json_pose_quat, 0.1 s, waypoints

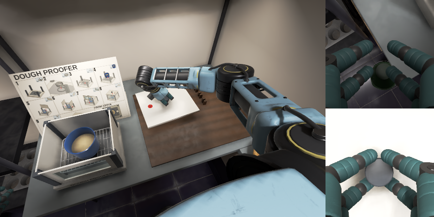R 547 -323 87, 6 -48 -87, -99 -11 -1, 3, tips 19 -10 128, 19 9 129, -19 11 129, -19 -12 129. L 462 363 90, 36 -33 -87, -71 -70 -3, 16, tips 19 16 131, 19 -16 131, -19 -16 131, -19 16 131. Base. Head -32 52. Camera 120 -39 658, 53 -33 -79, -52 -85 0
{"right": {"position": [0.547, -0.323, 0.087], "rotation": [0.165, 0.722, -0.645, 0.189], "gripper": 0.003, "thumb": [0.019, -0.010, 0.128], "index": [0.019, 0.009, 0.129], "middle": [-0.019, 0.011, 0.129], "ring": [-0.019, -0.012, 0.129]}, "left": {"position": [0.462, 0.363, 0.090], "rotation": [0.085, 0.891, -0.378, 0.239], "gripper": 0.016, "thumb": [0.019, 0.016, 0.131], "index": [0.019, -0.016, 0.131], "middle": [-0.019, -0.016, 0.131], "ring": [-0.019, 0.016, 0.131]}, "base": [0.000, 0.000, 0.000], "head": [-0.551, 0.901]}

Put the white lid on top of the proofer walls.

{"right": {"position": [0.505, -0.301, 0.128], "rotation": [0.158, 0.751, -0.611, 0.193], "gripper": 0.000, "thumb": [0.019, -0.004, 0.126], "index": [0.019, -0.006, 0.121], "middle": [-0.019, -0.005, 0.122], "ring": [-0.019, 0.006, 0.120]}, "left": {"position": [0.461, 0.363, 0.090], "rotation": [0.085, 0.890, -0.377, 0.239], "middle": [-0.019, -0.017, 0.131], "ring": [-0.019, 0.017, 0.131]}, "head": [-0.549, 0.901]}
